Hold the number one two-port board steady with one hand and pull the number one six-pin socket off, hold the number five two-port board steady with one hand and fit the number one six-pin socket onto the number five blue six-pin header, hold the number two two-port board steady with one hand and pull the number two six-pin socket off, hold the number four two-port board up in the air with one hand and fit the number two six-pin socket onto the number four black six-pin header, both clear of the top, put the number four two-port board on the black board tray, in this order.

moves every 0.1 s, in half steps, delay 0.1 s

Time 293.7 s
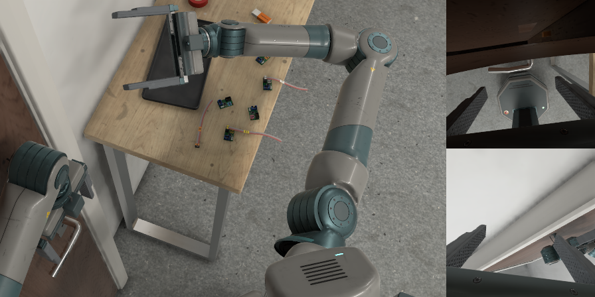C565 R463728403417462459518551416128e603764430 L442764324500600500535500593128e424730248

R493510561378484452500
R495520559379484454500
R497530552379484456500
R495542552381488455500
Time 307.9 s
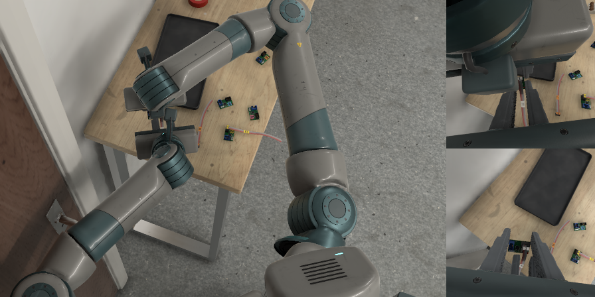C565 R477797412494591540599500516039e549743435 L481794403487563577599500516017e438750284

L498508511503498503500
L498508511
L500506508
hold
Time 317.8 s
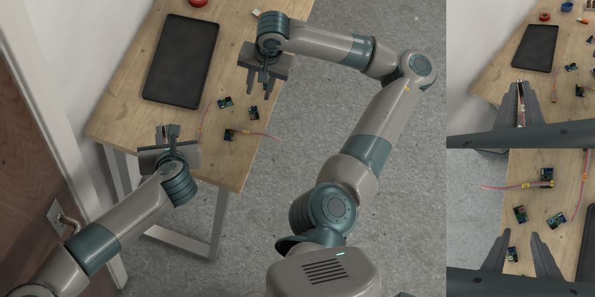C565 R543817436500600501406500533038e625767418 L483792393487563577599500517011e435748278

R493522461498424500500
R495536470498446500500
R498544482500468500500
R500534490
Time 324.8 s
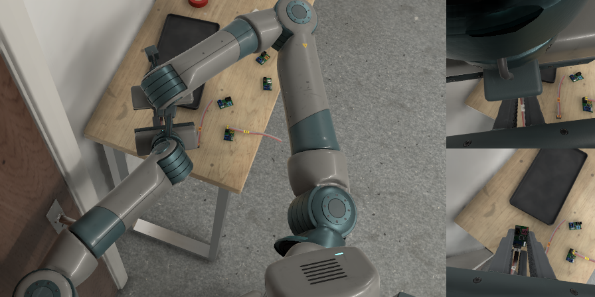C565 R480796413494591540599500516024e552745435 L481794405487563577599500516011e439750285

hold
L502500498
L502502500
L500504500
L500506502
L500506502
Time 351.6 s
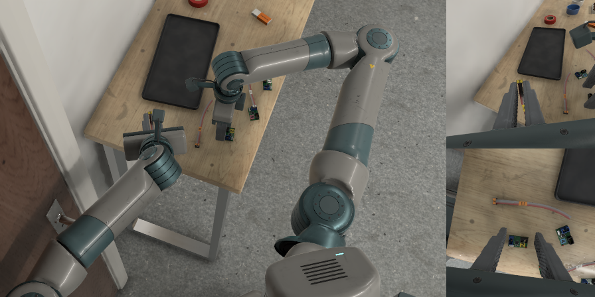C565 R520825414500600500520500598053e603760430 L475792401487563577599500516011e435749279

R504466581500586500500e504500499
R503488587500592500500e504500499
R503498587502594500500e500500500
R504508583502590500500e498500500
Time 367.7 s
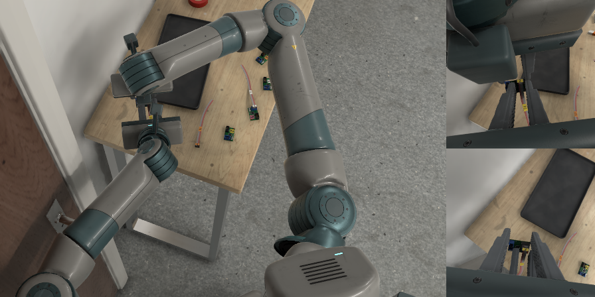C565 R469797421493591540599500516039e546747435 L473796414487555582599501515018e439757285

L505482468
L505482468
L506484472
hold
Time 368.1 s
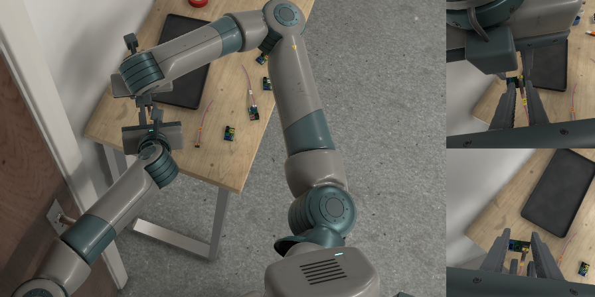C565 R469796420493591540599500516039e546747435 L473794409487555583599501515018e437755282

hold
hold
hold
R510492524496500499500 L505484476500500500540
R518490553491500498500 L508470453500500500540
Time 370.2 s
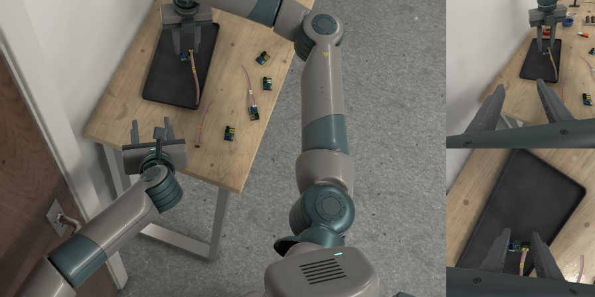C565 R495823473500600500599500516039e572758437 L476784393487555582599501515060e431747272

hold
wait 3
R499496496
hold
hold
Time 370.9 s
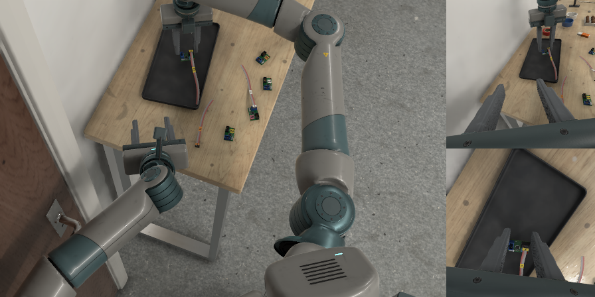C565 R495823473500600500599500516039e572758437 L476784393487555582599501515060e431747272

hold
R499508504
R498518511
R499528515
R499530515
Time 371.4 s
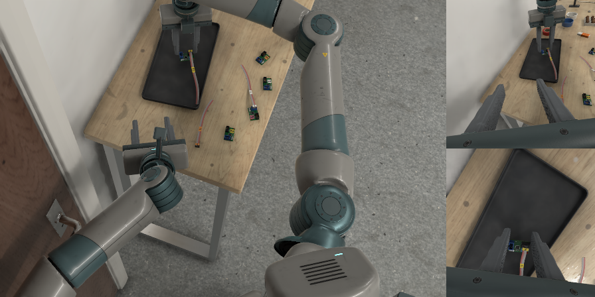C565 R494824474500600500599500517039e571758437 L476784393487555582599501515060e431747272

R500528510
R499522506
R501518504
R500512502
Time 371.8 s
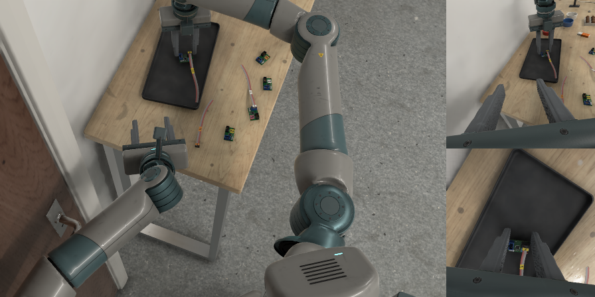C565 R494829476500600500599500516039e570759437 L476784393487555582599501515060e431747272

hold
hold
hold
hold
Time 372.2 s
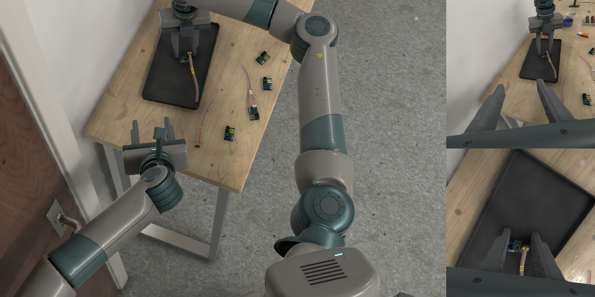C565 R494831476500600500599500517039e569760437 L476784393487555582599501515060e431747272

R502496500500500500513
hold
hold
hold
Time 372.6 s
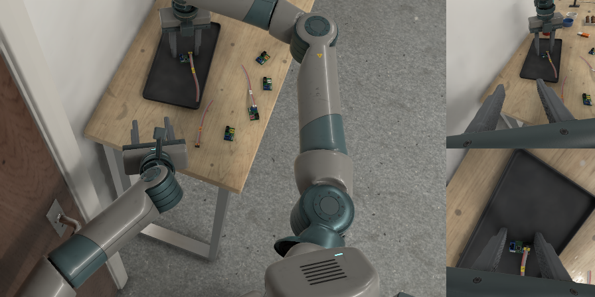C565 R494831477500600500599500517052e569760437 L476784393487555582599501515060e431747272

R502494498
R501478496
R501454496500502500518
R500422498
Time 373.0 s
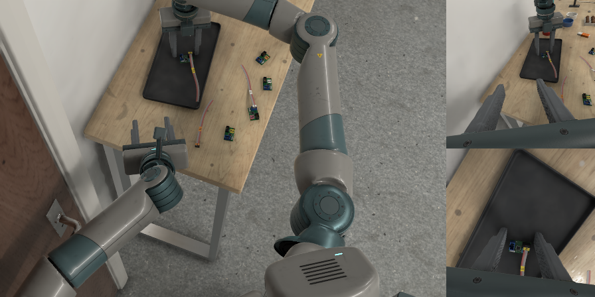C565 R494830477500600500599500517052e569760437 L476784393487555582599501515060e431747272

R502398498
R502390498
R501392496
R501410496
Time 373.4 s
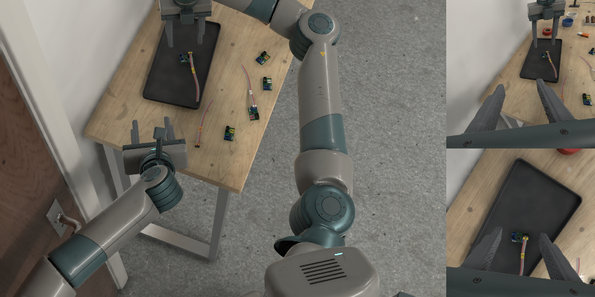C565 R494819477500600500599500516070e569757437 L476784393487555582599501515060e431747272

R501430496
R502456498
hold
hold
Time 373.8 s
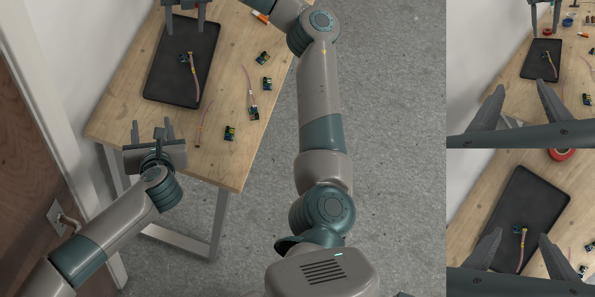C565 R494804476500600500599500516070e567754437 L476784393487555582599501515060e431747272

R502496498
Re498490498
hold
hold
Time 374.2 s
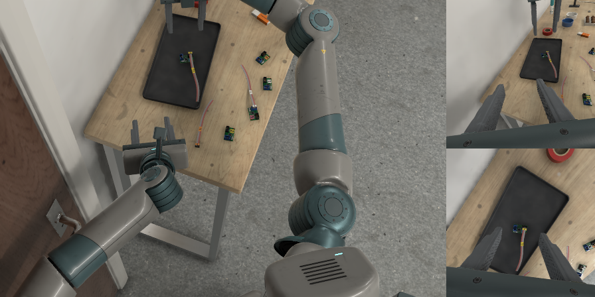C565 R494804477500600500599500516070e567753437 L476784393487555582599501515060e431747272

hold
hold
hold
hold
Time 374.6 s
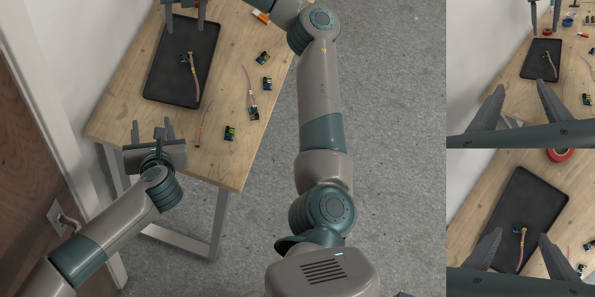C565 R494804477500600500599500516070e567752437 L476784393487555582599501515060e431747272

hold
hold
hold
hold
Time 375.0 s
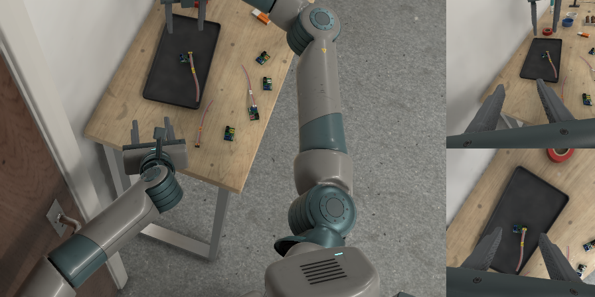C565 R494804477500600500599500516070e567752437 L476784393487555582599501515060e431747272

hold
hold
hold
hold
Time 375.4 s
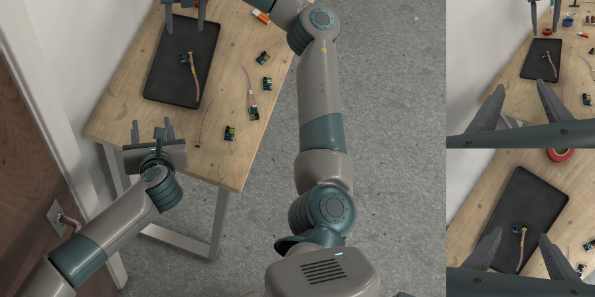C565 R494804477500600500599500516070e567752437 L476784393487555582599501515060e431747272

done
